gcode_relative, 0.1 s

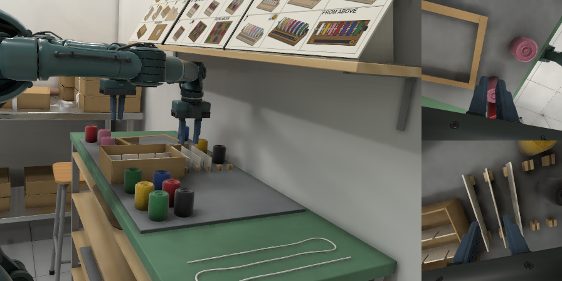R 607 -98 92, 1 1 -100, 98 -20 1, 35. L 481 155 126, -1 0 -100, -100 0 1, 13. Base. Camera -69 -1077 369, 60 77 -22, 80 -60 9

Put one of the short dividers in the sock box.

T1 G91 G1 X-3.6 Y0.9 Z-3.1 A0.0 B0.0 C0.0 S15.2
